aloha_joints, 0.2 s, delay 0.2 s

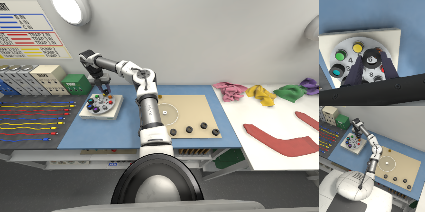R joints -1 96 -93 60 -83 91 -123, 799 338 118, -1 -1 -100, 7 -100 1, 36. Torso joints 634. Base. Head -2 50. Camera 247 -3 602, 64 -2 -76, -3 -100 0
[-0.020, 1.683, -1.622, 1.051, -1.446, 1.597, -2.147, 0.33, 0.634, 0.000, 0.000, 0.000, -0.033, 0.870]

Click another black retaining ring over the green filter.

[-0.288, 1.652, -1.643, 0.712, -1.464, 1.595, -2.219, 0.21, 0.634, 0.000, 0.000, 0.000, -0.032, 0.869]
